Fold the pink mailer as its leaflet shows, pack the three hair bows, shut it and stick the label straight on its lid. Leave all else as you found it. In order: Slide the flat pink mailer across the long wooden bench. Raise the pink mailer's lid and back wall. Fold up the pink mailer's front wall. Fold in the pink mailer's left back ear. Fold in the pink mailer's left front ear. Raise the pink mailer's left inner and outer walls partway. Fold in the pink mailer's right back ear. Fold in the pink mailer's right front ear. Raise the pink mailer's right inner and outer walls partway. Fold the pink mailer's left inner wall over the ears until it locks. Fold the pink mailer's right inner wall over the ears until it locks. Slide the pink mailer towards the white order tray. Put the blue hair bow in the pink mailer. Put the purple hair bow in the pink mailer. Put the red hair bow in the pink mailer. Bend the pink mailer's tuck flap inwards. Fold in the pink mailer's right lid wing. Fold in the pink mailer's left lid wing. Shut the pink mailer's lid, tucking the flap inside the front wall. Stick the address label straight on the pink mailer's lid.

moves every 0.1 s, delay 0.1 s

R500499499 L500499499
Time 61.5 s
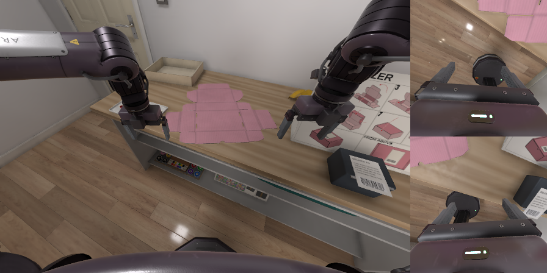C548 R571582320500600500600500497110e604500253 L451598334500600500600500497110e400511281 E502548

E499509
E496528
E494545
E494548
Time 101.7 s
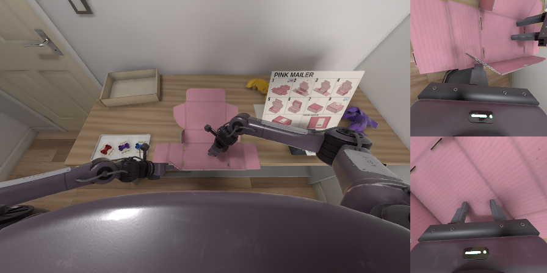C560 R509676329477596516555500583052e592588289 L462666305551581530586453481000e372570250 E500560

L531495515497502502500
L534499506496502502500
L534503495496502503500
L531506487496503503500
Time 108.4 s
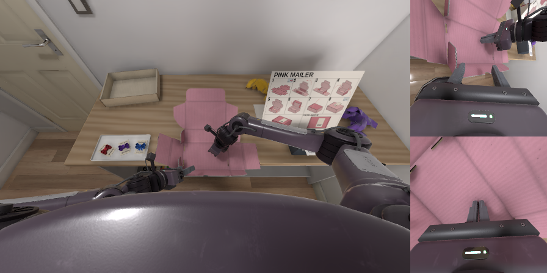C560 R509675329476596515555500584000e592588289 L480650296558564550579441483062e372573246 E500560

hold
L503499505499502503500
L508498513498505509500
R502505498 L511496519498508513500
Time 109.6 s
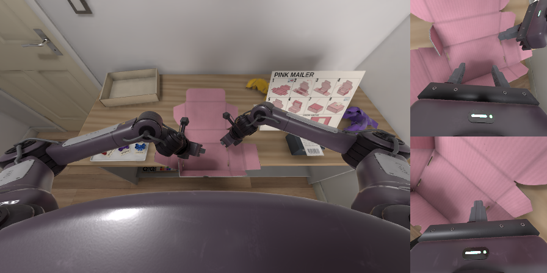C560 R524664334466593513572517568000e603582282 L491645317531590530590482461062e393585279 E500560

R529495513494514509500 L509504520497509516500e544482543
R529495513494514509500 L506517515498507513500e534483531
R529496513494515509500 L503535507499504507500e518492514
R528495513494515509500 L500547502
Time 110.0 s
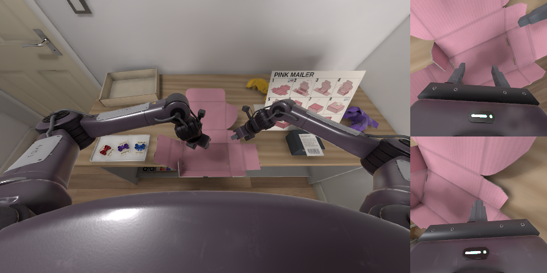C560 R538662341455588513582535545000e611578274 L494652325514596524587500451062e411578297 E500560

R527495514494514509500 L498550499500500500500
R524500520495513508500 L497544498
R518509529496512507500 L499533498
R507519534497508504500 L499523499
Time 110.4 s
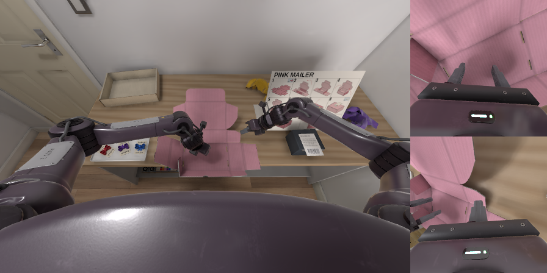C560 R549663351447583516584549524000e611579274 L494671325513596524587500451062e413585294 E500560

R492525533 L499516499
R480522521500501500500 L498514499
R476513501 L499513498500500500500e504502501
R484503484 L498513498
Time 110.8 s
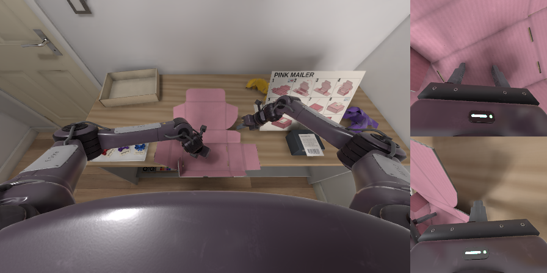C560 R543672360446582517584551521000e601585282 L495676326514596525587500451062e414587294 E500560

R498494475 L498514498
R506488471
R505489465
R496489466e519492480
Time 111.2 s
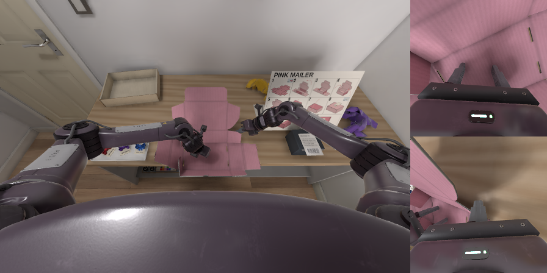C560 R543667349446582517584550521000e610583273 L494676327514596525587500450062e414587295 E500560

R487489471500499500500e514492486
R478489477
R472489484
R469491492502501499500
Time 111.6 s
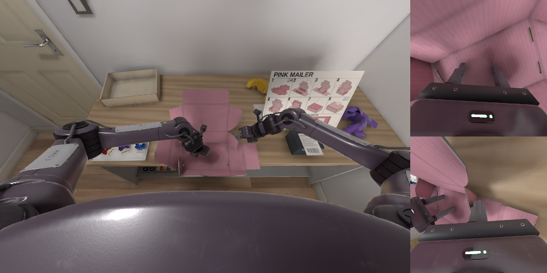C560 R537663339446583517584550521000e614581270 L494676327514596525587500450062e414587295 E500560

R467497497505503496500
R467504502508505495500
R470512510509505495500
R476517514508504495500
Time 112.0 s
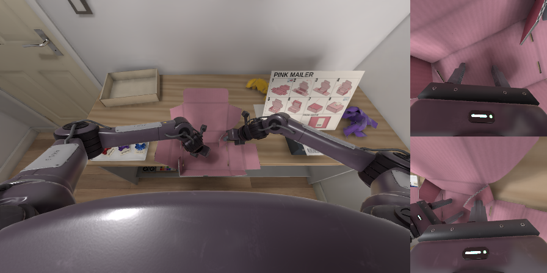C560 R521664340453583529588542521000e609587272 L495676327514596525587500450062e414587295 E500560

R484520514507504495500
R491516510505503497500
R496508504
R500495497501500500500
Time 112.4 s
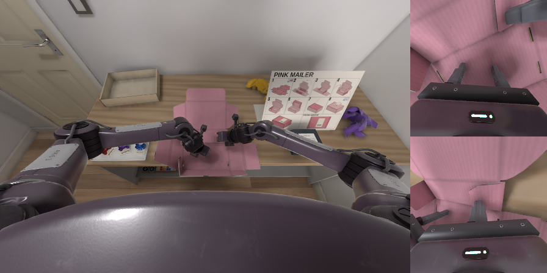C560 R517670344459583537591536520000e604592274 L495676327514596524587500450062e414587295 E500560

R501482488
R501469485e513486497
R501456488
R510459489
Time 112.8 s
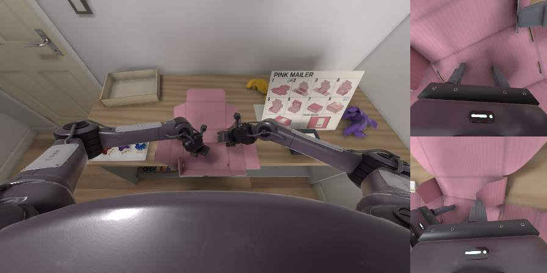C560 R517660339458583537591536520000e608589272 L495676327514596525587500450062e414587295 E500560

R525475486499500500500
R536493478498499502500
R538507470498499503500
R536514465498499503500
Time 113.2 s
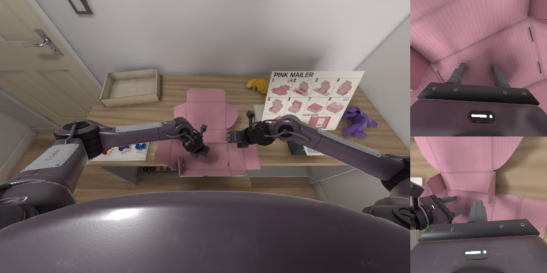C560 R531652329457583536590539520000e620577261 L495676327514596524587500450062e414587295 E500560

R535516463498499503500
R535516463498499503500
R535516464498499503500
R534516463499499503500
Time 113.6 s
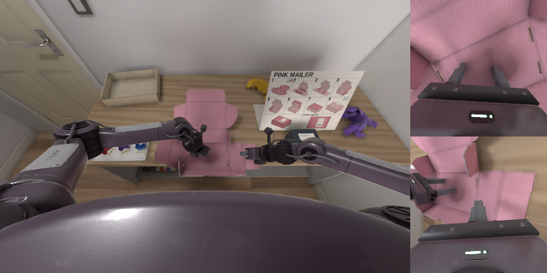C560 R546659312452582533588543520000e628564246 L495676327514596525587500450062e414587296 E500560

R532517462499499503500
R524518459498499502500
R512521456
R495521463
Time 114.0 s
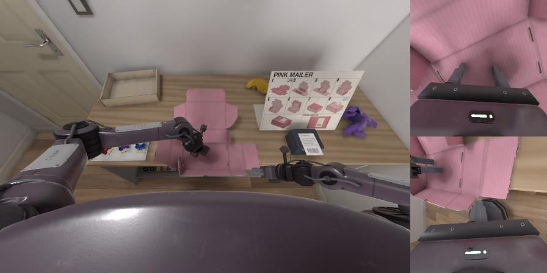C560 R557668293449581530586546521000e630555239 L494676327514596524587500450062e414587296 E500560

R477517478
R468511494
R468503507
R476495518
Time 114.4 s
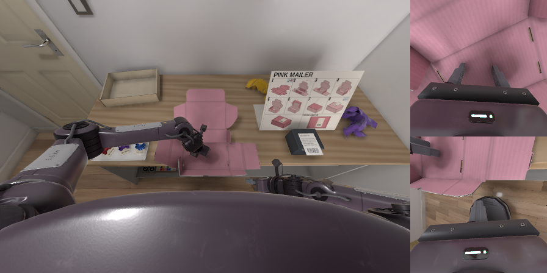C560 R547673288449581531586546521000e629562240 L494676327514596524587500450062e414587296 E500560

R489487526
R496484530499499500500
R495486532e497504514
R488488531499499500500
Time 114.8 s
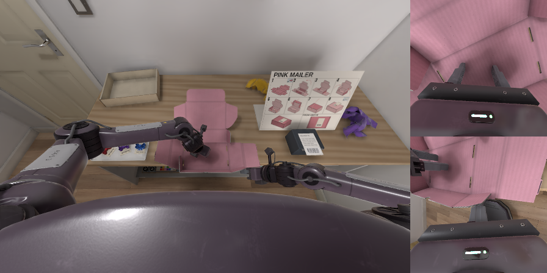C560 R541667301449581529586547521000e627567246 L494676327514596524587500450062e414587296 E500560

R480491527499499500500
R472495518498499500500
R467497509497498498500
R467501500496498497500
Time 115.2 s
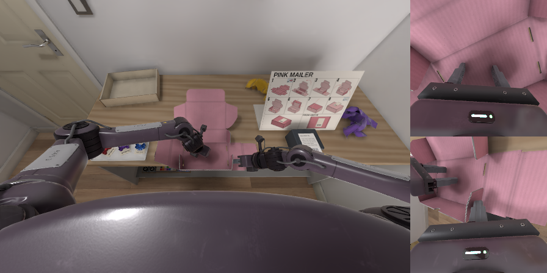C560 R532664309449582526586547521000e624573251 L494676327514596524587500450062e414587295 E500560

R468505490495498497500
R472508482495497497500
R479509479496498497500
R488507483498499498500
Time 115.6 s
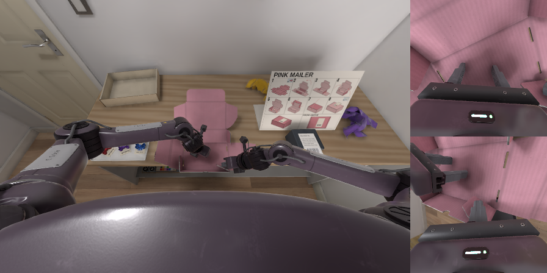C560 R520667304452586519587544521000e618583259 L495676327514596524587500450062e414587295 E500560

R495503491499499499500
R500495503
R500483514
R500470517
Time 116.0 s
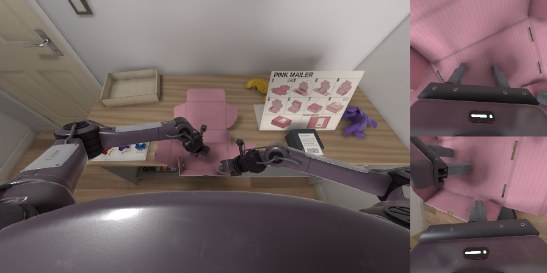C560 R518666303454587517588543522000e616585260 L495676327514596525587500450062e414587296 E500560

R500458513
R510458506500500501500
R528470500501501501500
R530484498502501501500
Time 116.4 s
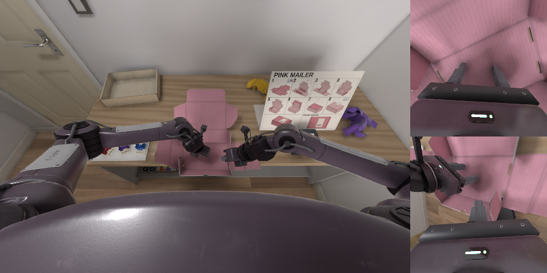C560 R521649307453586518587543522000e619580262 L495676327514596524587500450062e414587295 E500560

R516494499501501501500
hold
hold
hold
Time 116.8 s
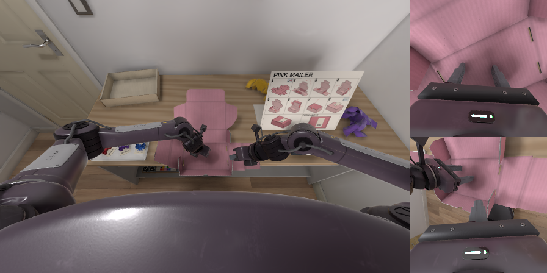C560 R527646307452586519587544521000e624572256 L495676327514596524587500450062e414587295 E500560

hold
hold
R500502501
hold
hold
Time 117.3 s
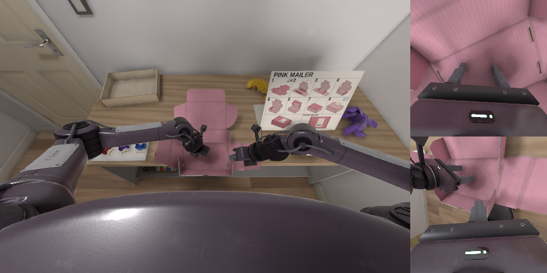C560 R527647307452586519587544521000e623572256 L495676327514596524587500450062e414587295 E500560

hold
R521501495502502502500
R541504489505504505500
R545513486507505507500
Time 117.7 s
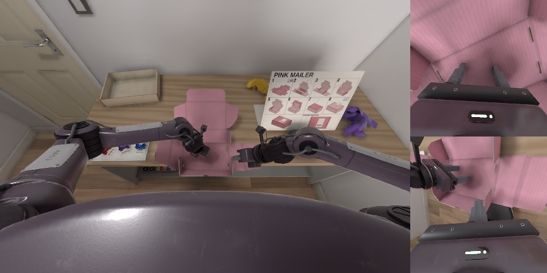C560 R536648304450583524586546520000e628563247 L495676327514596524587500450062e414587295 E500560

R539524487508505508500
R530534489508506508500
R525541490509507508500
R522544490509507508500
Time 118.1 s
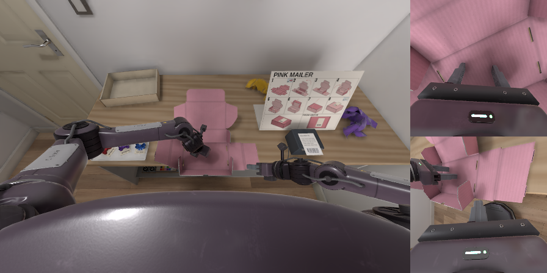C560 R549659300444575536583553519000e630555240 L494676327514596525587500450062e414587296 E500560

R521544491508506507500
R516546498506504505500
R510547506504503503500e490539508
R503539517
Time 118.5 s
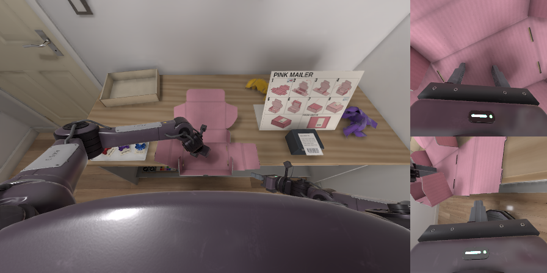C560 R558682298440564548578559519000e626571241 L494676327514596524587500450062e414587296 E500560

R499525524
R500499518
R503473511
R503460505
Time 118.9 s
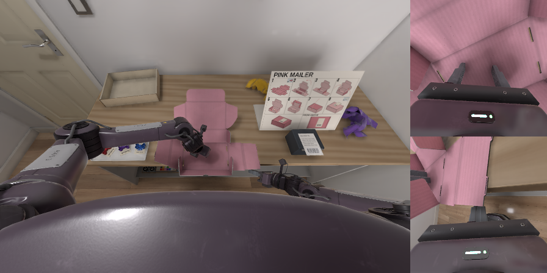C560 R559685305440564549579559519000e624576243 L494676327514596524587500450062e414587295 E500560

R498456502
R490456502
R483458502
R476462502
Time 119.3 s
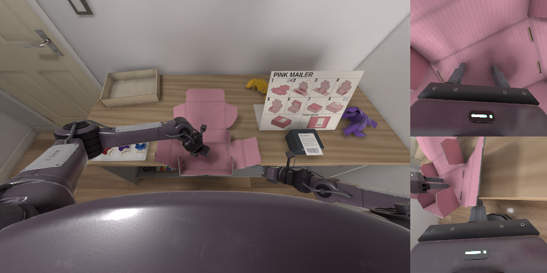C560 R556667305441564549579559518000e629562241 L494676327514596525587500451062e414587296 E500560

R471466501
R465472500
R461477500
R458485500
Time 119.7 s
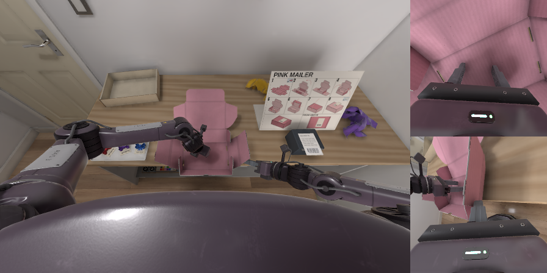C560 R543653305441564549579559518000e629556240 L494676327514596525587500451062e414587296 E500560

R458492499
R463498499
R470501500
R483502500
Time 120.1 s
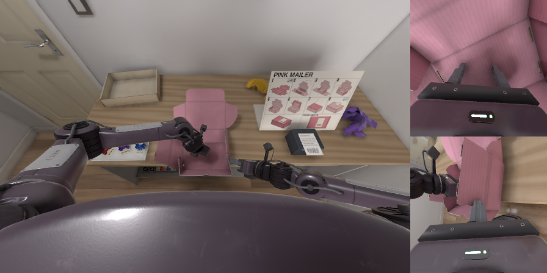C560 R526650305441564549579559518000e628566243 L494676327514596525587500451062e414587295 E500560

R494501498
R499500490
R498500481
R495499482
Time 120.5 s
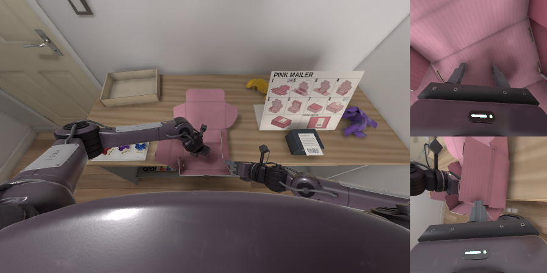C560 R524650302441564549579559518000e627569244 L495676327514596525587500451062e414587295 E500560

R492499486
R493499493
hold
hold
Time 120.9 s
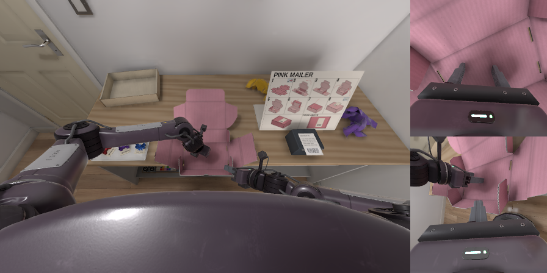C560 R521650297441564549579559518000e627570243 L495676327514596525587500451062e414587296 E500560

hold
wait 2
R500500501
hold
hold
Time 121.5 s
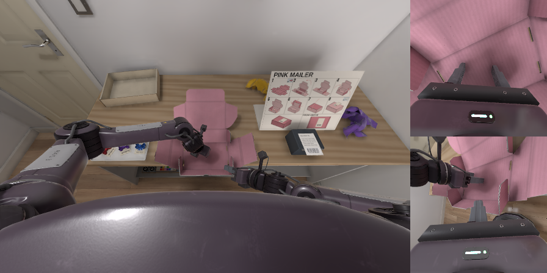C560 R521650297441564549579559519000e627570243 L495676327514596525587500451062e414587296 E500560

hold
R500500507500493496540
R500499513501486493540
R501499515501484492540
R502499515501484491540e498499516
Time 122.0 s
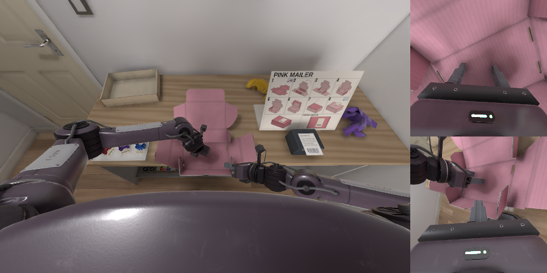C560 R521650301439568540579552532006e627569246 L495676327514596525587500451062e414587296 E500560

R502499514501484491540
R501499514500484492540
R502500514500485492540
R502499515501485491540
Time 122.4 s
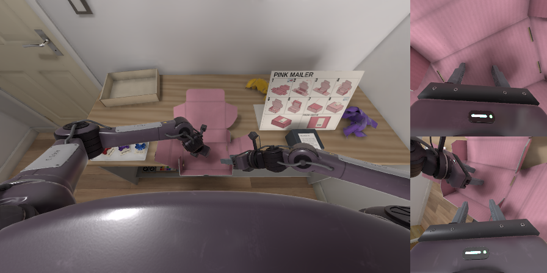C560 R523649308440576526575541552064e625571253 L495676327514596525587500451062e414587295 E500560

R502499514501484491540
R503499514501484491532
R503499514501484491500
R502499515501485492500
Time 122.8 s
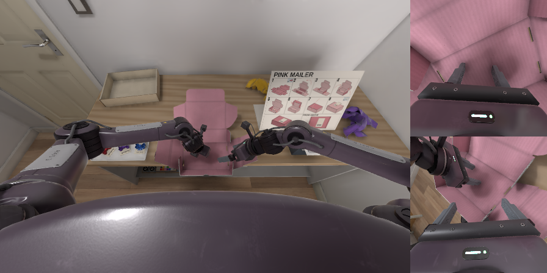C560 R524649313445582515567532568110e622573260 L495676327514596525587500451062e414587295 E500560

R503499515500485492500
R503499515500484491500
R503499515501484491500
R503499515501485492500
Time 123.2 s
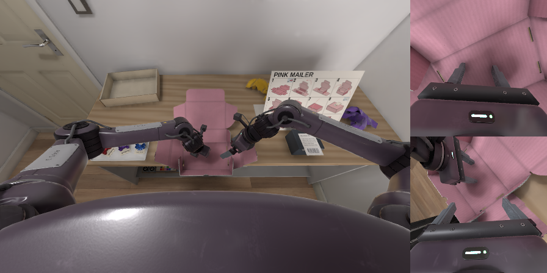C560 R525648320454589503552523582110e616575272 L495676327514596525587500451062e414587295 E500560

R503499515501485492500
R504499515501484491500
R504499515501484491500e480488528
R503498515501485491500e481483527
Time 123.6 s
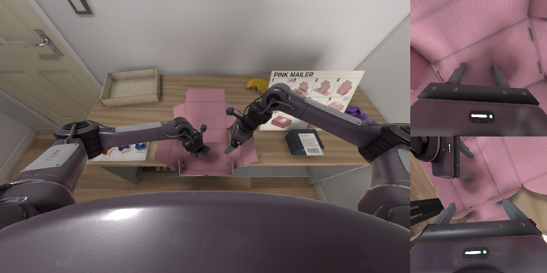C560 R527648326466594495533517593110e608575283 L495676327514596525587500451062e414587295 E500560

R504498516501485491500e480481526
R504499515501484492500e479479525
R504501516501484492500e477480523
R504504515501486492500e477483520
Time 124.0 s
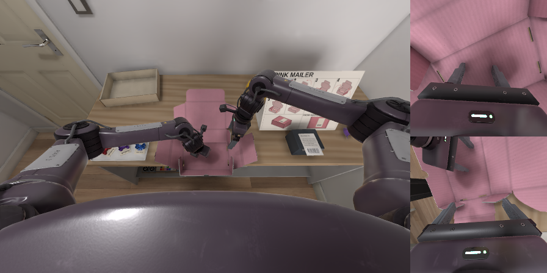C560 R529647334482598490508512599110e597564297 L495676327514596525587500451062e414587295 E500560

R503513511501490494500e480490515
R502521505501494496500e486495509
R501518495e495496504
R501510485e504494499
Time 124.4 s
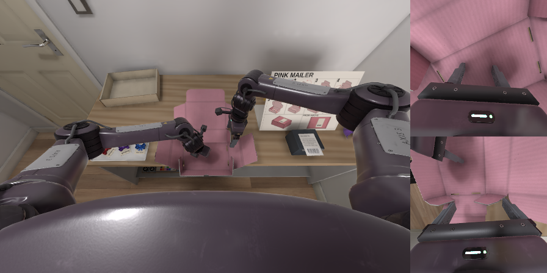C560 R530654336490599489498511599110e591560301 L495676327514596525587500451062e414587295 E500560

R501501478498500500500e508495496
R500496474495500500500e505494498
R501498471492500500500e503494499
R501502471491500500500e502497499
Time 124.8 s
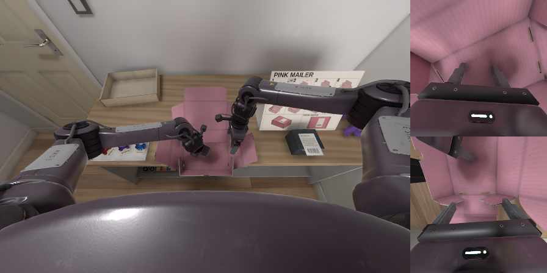C560 R530653326490598484498516599110e594557300 L495676327514596525587500451062e414587295 E500560

R501507473
R501511478499500500500
R501513486506500500500
R501513494511500500500
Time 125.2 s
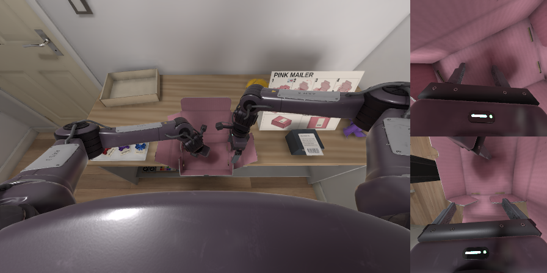C560 R530655317490598483498517599110e596558299 L495676327514596525587500451062e414587295 E500560

R501509498508501500500e509509492
hold
R500506500
hold
